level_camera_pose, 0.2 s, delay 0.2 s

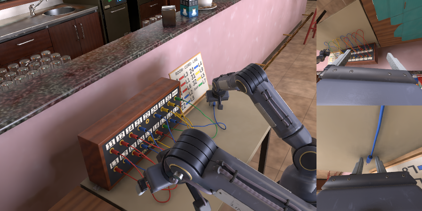R 243 816 1343, -3 82 57, -100 0 -6, 35. L -29 506 496, -27 80 54, -89 0 -45, 110. Base. Camera 832, -4 51 86, 100 8 0
R561704586497582557400500494035 L493626374473580554411500455110 B500500500

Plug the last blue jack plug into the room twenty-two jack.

R561704586497582557400500494003
